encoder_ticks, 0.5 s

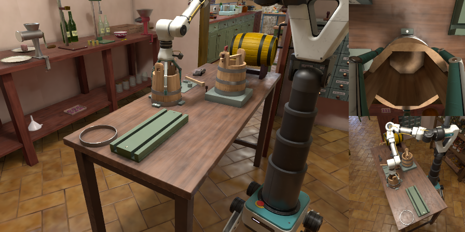R joints 75 120 -111 125 75 -57 24, 165 -614 77, 1 0 -100, 96 -28 1, 148, tips 0 -79 199, 69 41 200, -70 41 200. Torso joints 445. Base. Camera 998 262 517, -64 -63 -45, -70 71 0
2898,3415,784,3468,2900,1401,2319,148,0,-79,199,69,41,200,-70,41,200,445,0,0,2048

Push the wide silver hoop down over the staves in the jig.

2897,3417,787,3471,2901,1400,2325,150,0,-80,199,71,42,200,-71,42,200,445,0,0,2048
